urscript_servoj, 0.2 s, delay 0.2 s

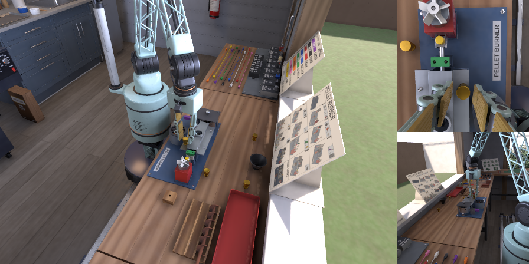R joints 137 22 117 0 40 52, -429 -426 111, 0 -1 -100, 16 99 -1, 39. Torso joints 22. Base. Camera -1151 -692 823, 72 21 -66, 30 -95 3
servoj([2.3952, 0.3816, 2.0505, 0.0038, 0.7042, 0.9025])
rq_move(198)
set_torso([0.022])
set_base([0.000, 0.000, 0.0000])

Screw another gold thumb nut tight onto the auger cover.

servoj([2.3903, 0.3746, 1.9896, 0.0030, 0.7782, 0.7494])
set_base([0.000, 0.000, -0.0003])
